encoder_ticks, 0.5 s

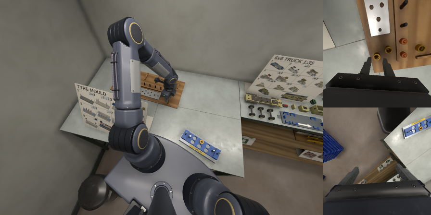R joints -16 -3 -39 97 -21 78 -4, 331 -430 1157, 1 0 -100, 29 96 0, 110. L joints 20 46 10 107 -52 35 -57, 437 266 841, 0 0 -100, 100 1 0, 33. Torso joints 579. Base. Head 35 61. Camera 26 36 1574, 39 27 -88, 57 -82 0
1868,2012,1600,3148,1813,2932,2007,110,2274,2571,2159,3264,1451,2441,1403,33,579,0,0,2048,2441,2747

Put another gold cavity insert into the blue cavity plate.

1868,2012,1601,3148,1812,2933,2008,110,2271,2617,2135,3251,1416,2404,1431,33,579,0,0,2048,2440,2746
